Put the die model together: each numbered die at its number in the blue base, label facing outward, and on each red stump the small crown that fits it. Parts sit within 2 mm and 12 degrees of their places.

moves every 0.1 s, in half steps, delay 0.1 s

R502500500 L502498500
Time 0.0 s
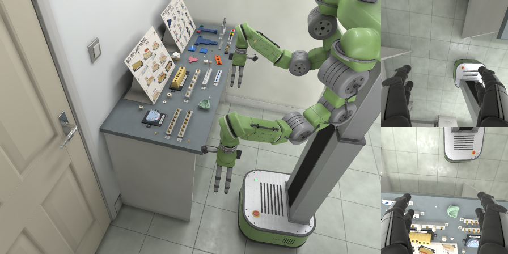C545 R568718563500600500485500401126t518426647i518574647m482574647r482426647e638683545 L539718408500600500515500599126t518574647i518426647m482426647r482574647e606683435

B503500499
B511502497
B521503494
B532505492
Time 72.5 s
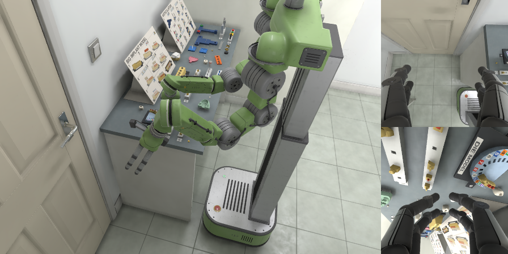C545 R483751545497587549400500495017t518483646i518517646m482517646r482483646e558704537 L464696412456589512526500597126t518574647i518426647m482426647r482574647e540692435

R540500513500536498500
R538504512500532498500
R532512511500528500500
R525524508500520500500
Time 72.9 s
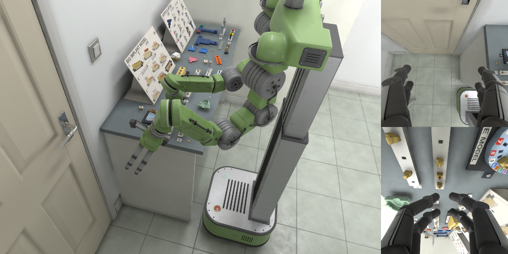C545 R491751548509587549402500519017t518483646i518517646m482517646r482483646e559703538 L464696412455589512526500597126t518574647i518426647m482426647r482574647e540692435

R514536503
R506536501
R502528500500500500500
R502516500
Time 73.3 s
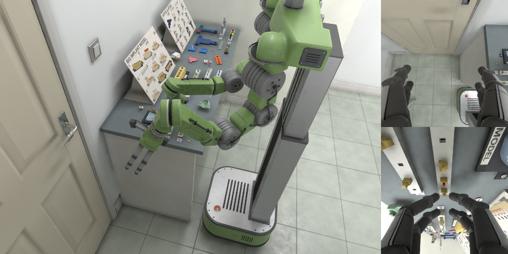C545 R493758548513587548403500525017t518483646i518517646m482517646r482483646e560706538 L464696412455589512526500597126t518574647i518426647m482426647r482574647e540692435

R502508502
hold
hold
R502498500
hold
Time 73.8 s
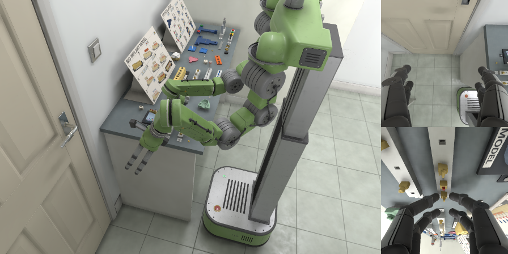C545 R493760548513587548403500525017t518483646i518517646m482517646r482483646e560707538 L464696412455589512526500597126t518574647i518426647m482426647r482574647e540692435

hold
Rt500505500i500495500m500495500r500504500
hold
Rr500504500
Rt500505500i500498500m500495500r500505500
Rt501500500i500500499m500495500
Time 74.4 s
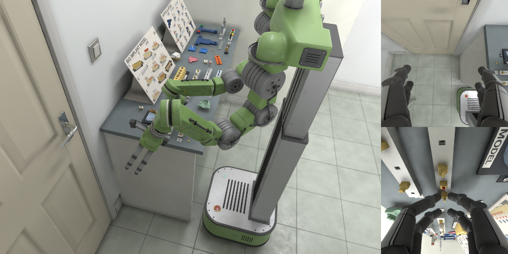C545 R493760548513587548403500525011t518487647i518514647m482512647r482487646e560707538 L464696412455589512526500597126t518574647i518426647m482426647r482574647e540692435

Rm500495500r500505500
Rm500495500r500505500
Rm500496500r500505500
Rt500502499m500499499r500501499
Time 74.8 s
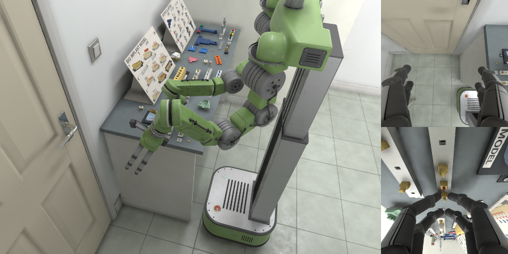C545 R493760548513587548403500525011t519487647i518514646m482507647r482492647e560707538 L464696412455589512526500597126t518574647i518426647m482426647r482574647e540692435

Rt500507497i500492497m500492496r500507496
Rt500512495i500485494m500485492r500514492
Rt500514494i500481492m500481490r500518490
R502494500
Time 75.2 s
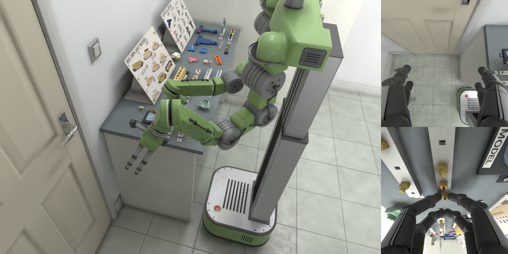C545 R493760548513587548403500525008t519489646i518513646m482505646r482494646e560707538 L464696412455589512526500597126t518574647i518426647m482426647r482574647e540692435

R502486500
R502476500
R502464502
R496458499500496500500
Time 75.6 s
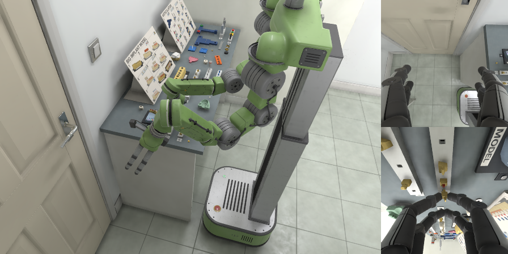C545 R493757548513587548403500525007t519490646i518513646m482505646r482494645e560706538 L464696412456589512526500597126t518574647i518426647m482426647r482574647e540692435

R487458495500488500500
R475468491500478500500
R466482488500472500500
R458492485500468500500
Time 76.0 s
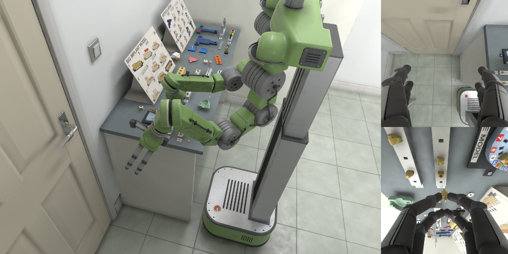C545 R490750547509587549402500517007t519490646i518513646m482505646r482494645e558703538 L464695412455589512526500597126t518574647i518426647m482426647r482574647e540692435

R454498484500464500500
R453498482500462500500
R453498482500464502500
R457498482500466502500
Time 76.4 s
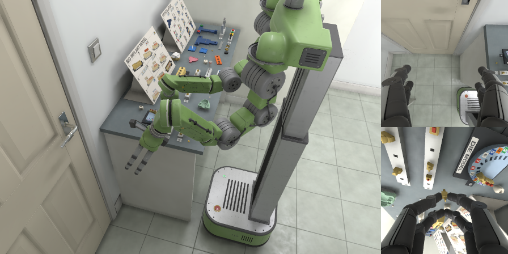C545 R480749544497587550400501493007t519490646i518513646m482505646r482494645e555703536 L464696412456589512526500597126t518574647i518426647m482426647r482574647e540692435

R462500486500468502500
R466500488500470502500
R472500490500474500500
R475500491500478500500
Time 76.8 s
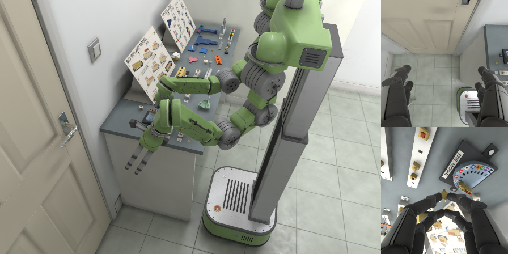C545 R471749540486587548404500471007t519490646i518513646m482505646r482494645e553703534 L464696412455589512526500597126t518574647i518426647m482426647r482574647e540692435

R481504492500482500500
R485506495500488502500
R490508498498492502500
R498508500
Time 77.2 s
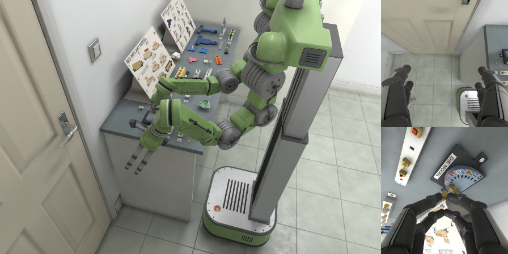C545 R466750538480586546409501459007t519490646i518513646m482505646r482494645e552703534 L464696412455589512526500597126t518574647i518426647m482426647r482574647e540692435

R502504500
hold
hold
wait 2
R500504502494496507500
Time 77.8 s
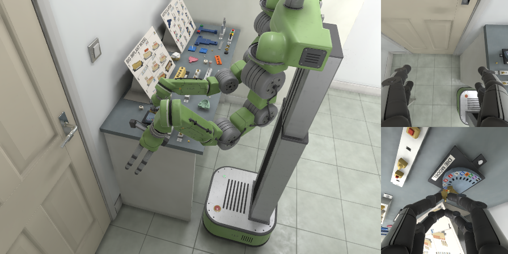C545 R465751538479587545410500457007t519490646i518513646m482505646r482494645e552704534 L464696412455589512526500597126t518574647i518426647m482426647r482574647e540692435

R497508503489494514500
R495512503489496512500
R494514499
R492512498
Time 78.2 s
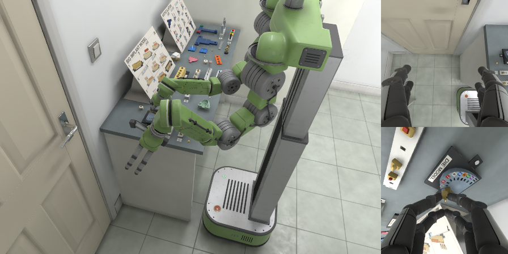C545 R464753538472588540411492455007t519490646i518513646m482505646r482494645e555706536 L464695412455589512526500597126t518574647i518426647m482426647r482574647e540692435

R492510498
R496506501
R500506502
R502506502
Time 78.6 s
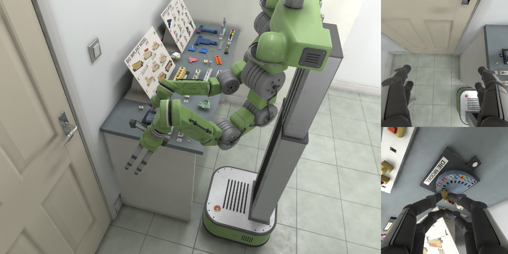C545 R462755537472588539411492455007t519490646i518513646m482505646r482494645e554706535 L464696412456589512526500597126t518574647i518426647m482426647r482574647e540692435

R503510503
R504514501
R502514500
R502512500
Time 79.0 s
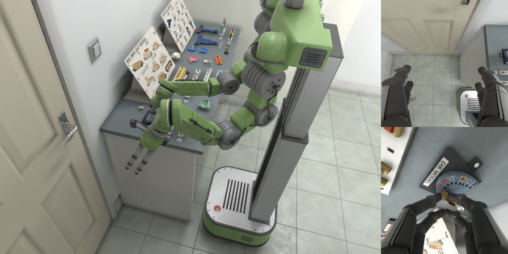C545 R462757537472588539411491455007t519490646i518513646m482505646r482494645e554707536 L464695412455589512526500597126t518574647i518426647m482426647r482574647e540692435

R502510502
hold
hold
hold
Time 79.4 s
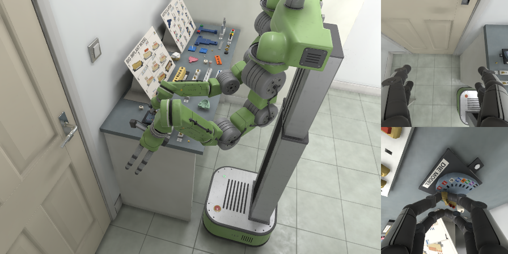C545 R462758537472588539411491455007t519490646i518513646m482505646r482494645e554707536 L464695412455589512526500597126t518574647i518426647m482426647r482574647e540692435

R503500503t500506498i500490496m500491496r500509496
R502492500502500498500t500499500i500499500m500499500r500501500
R500484500505502495500i500501500m500501500r500499500
R500478500508502493500t500499500i500502500m500502500r500499500
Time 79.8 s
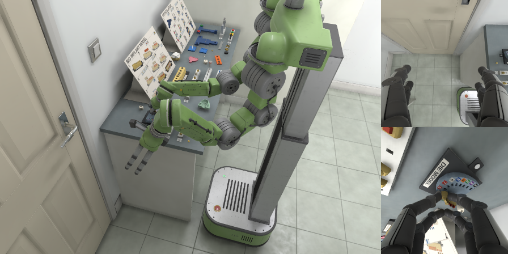C545 R462757537473588540411493455009t519488646i518513646m482506646r482493646e554707535 L464696412456589512526500597126t518574647i518426647m482426647r482574647e540692434

R502482498505502495500t500499499m500502499r500498499
Rt500497500i500503500m500506500r500494500
Rm500508500
Rt500498501i500500501m500507501r500494501
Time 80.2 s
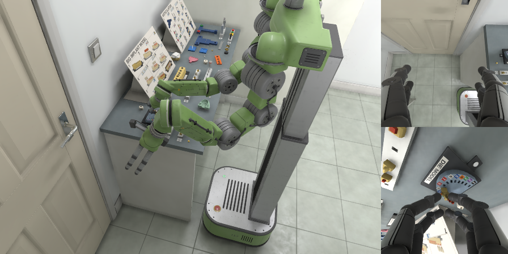C545 R462755537476587543410497456013t519486646i518515646m482509646r482489645e551705534 L464696412455589512526500597126t518574647i518426647m482426647r482574647e540692435

R502498502t500501501i500499501m500498501r500501501
R500492502502502498500t500504501i500497501m500496501r500503501
R500486500505502495500t500505500i500495500
R500488498t500506500i500495500m500494500r500505500
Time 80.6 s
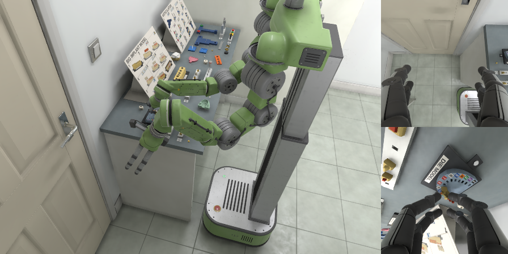C545 R462754537477587544410498456011t519488647i518514647m482511647r482488647e550704534 L464695412455589512526500597126t518574647i518426647m482426647r482574647e540692435

R502492500t500506500i500494500m500494500r500505500
R504498501t500505500i500495500r500505500
R503502503t500504500i500495500r500505500
R502508502t500503499i500496498m500495498r500504498
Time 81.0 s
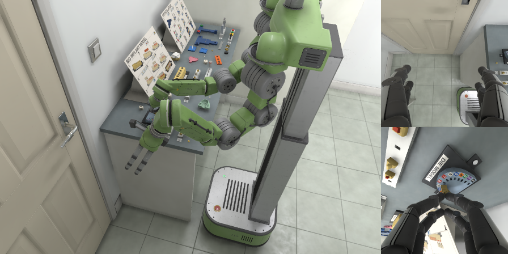C545 R462753537478587545410500457000t519494647i518509647m482506648r482492647e549703533 L464696412455589512526500597126t518574647i518426647m482426647r482574647e540692435

R502510502t500511495i500485493m500484492r500516492
R502512500t500514493i500481490m500478488r500520489
R504514501t500508496i500489495m500485493r500513494
R504516501t500504498i500494497m500489495r500509496
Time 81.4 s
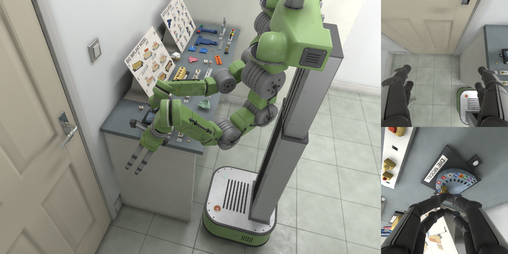C545 R462754537478587545410499457000t518498646i518505645m482505647r482494646e549703533 L464695412455589512526500597126t518574647i518426647m482426647r482574647e540692435

R505516503i500494498
R505516503
hold
hold
R505512503t501502499i500496498m500491496r500508496
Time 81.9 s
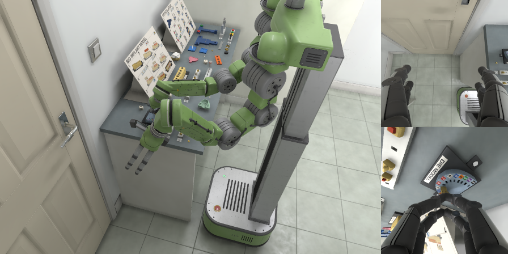C545 R462754537477587544410499456000t517498645i518504645m482505647r482493647e549703533 L464695412455589512526500597126t518574647i518426647m482426647r482574647e540692435

R505506503t501495500i500502500m500500498r500501498
R503502503t501488501i500510501m500509499r500493499
R504498501t501486502i500512502m500512500r500490500
R508488500502504500500t500487502i500512502
R517478498500506500500t500494501i500506501
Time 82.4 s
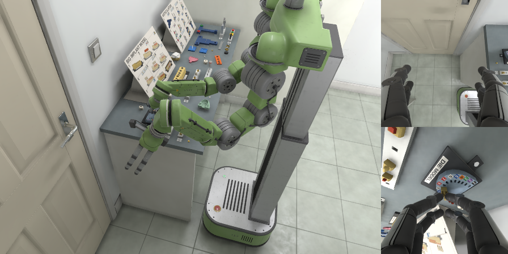C545 R462755537478587545410500457007t518488646i518511646m482511646r482489646e549703533 L464696412456589512526500597126t518574647i518426647m482426647r482574647e540692435

R530478494500512500500t500499500
R541486489500520500500
R553492483500526500500
R562498481500530500500
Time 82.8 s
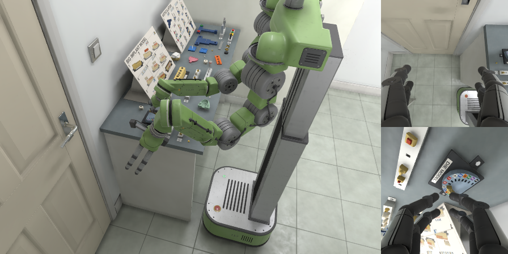C545 R467751535482587546407500464018t518483647i518517647m482517647r482483646e551703532 L464695412455589512526500597126t518574647i518426647m482426647r482574647e540692435

R570498479500536500500
R577500476500540498500
R581500477500540498500
R581500477500540498500
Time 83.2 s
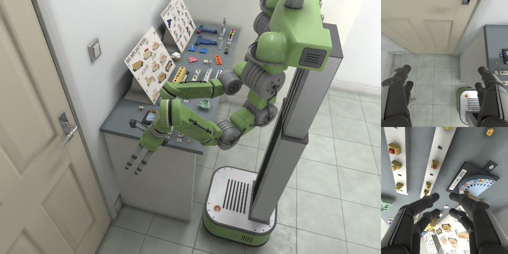C545 R481751531493587549401499487018t518483647i518517647m482517647r482483646e556704531 L464696412456589512526500597126t518574647i518426647m482426647r482574647e540692435

R577500478500538500500
R568502478500536500500
R560510480500530498500
R549518484500526498500
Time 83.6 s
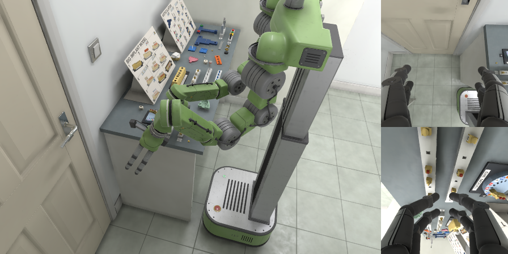C545 R496751526506587549401499514018t518483647i518517647m482517647r482483646e561703531 L464695412456589512526500597126t518574647i518426647m482426647r482574647e540692435

R532530493500516498500
R515536499
R504534501
R502524500
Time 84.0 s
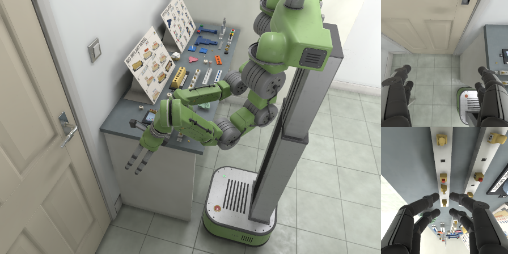C545 R503756524513586549403500526018t518483647i518517647m482517647r482483646e563704531 L464696412455589512526500597126t518574647i518426647m482426647r482574647e540692435

R502512500
hold
hold
hold
